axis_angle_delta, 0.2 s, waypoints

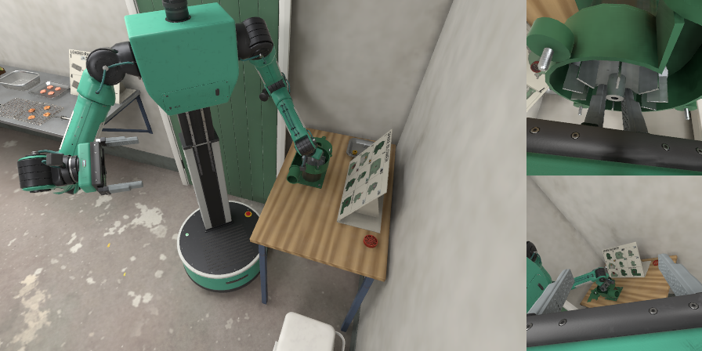R 480 -226 647, 9 99 -11, 91 -13 -40, 110. L 159 508 142, -37 52 -77, -83 -56 2, 20. Base. Camera 1106 -127 1151, -65 25 -72, 37 93 -2

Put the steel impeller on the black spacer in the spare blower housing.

right position: 0.0 -0.1 0.0; rotation: -0.04 -1.00 0.00 0.1
left position: 0.0 0.0 -0.6; gripper: 0.0
base: 0.0 0.0 -0.1
